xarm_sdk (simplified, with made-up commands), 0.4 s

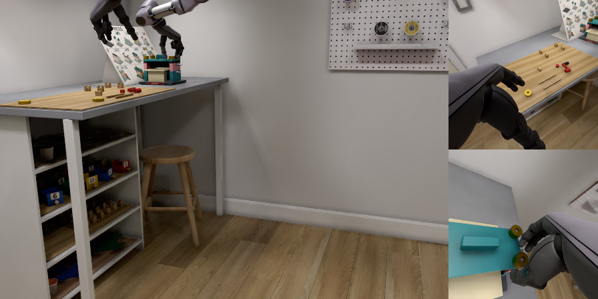R 356 -503 933, 0 0 -100, -58 -81 0, 40, tips 15 19 124, 23 75 125, 5 75 126, -11 41 65, -27 37 59. L 160 200 1010, -12 -41 -90, -98 22 3, 96, tips 15 10 124, 26 -104 125, 5 -104 126, -11 -40 66, -27 -38 59. Base. Camera -584 1328 998, 34 -91 -24, -94 -35 -1
right.set_servo_cartesian([355.9, -503.0, 932.6, 180.0, 0.0, -35.5])
right.set_gripper_position(357)
right.move_thumb(14.7, 19.4, 124.1)
right.move_index(23.0, 74.7, 125.2)
right.move_middle(5.0, 74.6, 125.6)
right.move_ring(-11.4, 40.5, 65.5)
right.move_little(-27.0, 37.4, 59.4)
left.set_servo_cartesian([159.7, 199.8, 1009.6, 177.8, -25.1, -101.6])
left.set_gripper_position(850)
left.move_thumb(15.0, 10.4, 123.6)
left.move_index(25.8, -104.3, 124.6)
left.move_middle(5.0, -104.2, 125.6)
left.move_ring(-11.3, -40.0, 65.8)
left.move_little(-27.1, -37.8, 59.3)
base.move(0.0, 0.0, 0.0)

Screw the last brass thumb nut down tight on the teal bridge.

right.set_servo_cartesian([355.5, -502.6, 932.6, 180.0, 0.0, -35.3])
right.set_gripper_position(309)
right.move_thumb(14.7, 22.4, 124.1)
right.move_index(23.0, 71.1, 125.2)
right.move_middle(5.0, 70.1, 125.6)
right.move_ring(-11.6, 40.7, 65.4)
right.move_little(-27.0, 37.4, 59.6)
left.set_servo_cartesian([160.0, 199.9, 1009.7, 177.9, -25.2, -101.5])
left.move_thumb(15.2, 11.1, 123.3)
left.move_index(25.9, -104.6, 125.4)
left.move_middle(5.0, -103.5, 125.7)
left.move_ring(-11.5, -40.3, 65.3)
left.move_little(-27.3, -37.7, 59.4)
base.move(0.0, -0.1, 0.0)
